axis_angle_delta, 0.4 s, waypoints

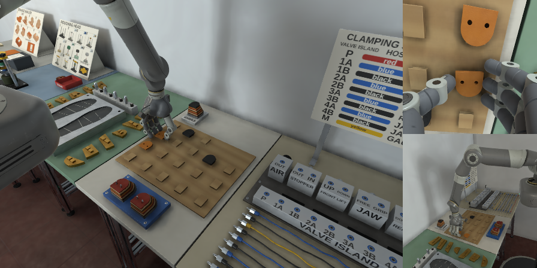R 627 68 830, 0 1 -100, 13 99 1, 41, tips 0 -34 176, 30 30 178, 0 30 178, -30 30 178. Base. Camera -42 -445 1451, 72 35 -60, 44 -90 1

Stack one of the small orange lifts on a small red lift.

position: -0.2 0.0 2.0; rotation: 0.99 -0.03 0.14 0.2; gripper: 2.5; thumb: 0.0 0.4 -0.1; index: 0.0 0.0 0.0; middle: 0.0 -0.1 0.0; ring: 0.0 0.0 0.0
base: 0.0 0.0 0.0
